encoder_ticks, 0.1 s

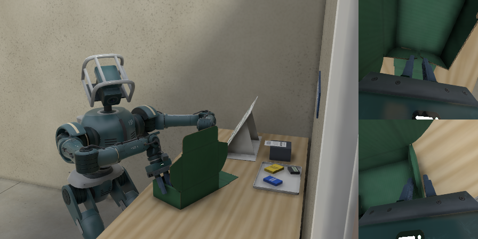R joints 96 20 -92 113 68 -90 94, 446 -18 62, 46 0 -89, 0 -100 0, 27. L joints 89 50 -77 106 93 -101 -34, 446 222 79, 1 -1 -100, -100 0 -1, 22. Torso joints 246. Base. Camera 1428 -951 768, -67 69 -28, 72 70 -1
3145,2278,1005,3336,2824,1026,3112,27,3065,2622,1167,3251,3104,900,1657,22,246,0,0,2048

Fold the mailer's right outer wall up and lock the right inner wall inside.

3183,2266,1060,3238,2996,992,3018,26,3053,2621,1157,3246,3092,909,1651,24,244,0,0,2048
